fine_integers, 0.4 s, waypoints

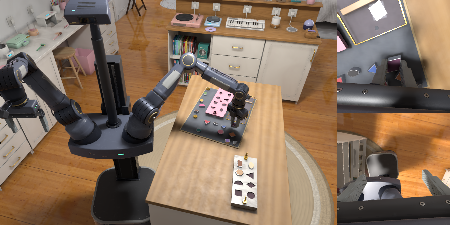R 395 -203 1285, 0 0 -100, 0 -100 0, 110. L 23 698 938, 0 0 -100, 80 60 0, 24. Base. Camera 1144 317 1983, -76 1 -65, 2 100 -1
39527,-20296,128453,31409,-16,-9,11000,2316,69768,93808,13997,28094,-31,2421,0,0,0

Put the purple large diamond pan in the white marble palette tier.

39597,-20284,128432,31422,-15,-5,11000,18276,69752,97919,15568,27237,0,0,5,-3,2
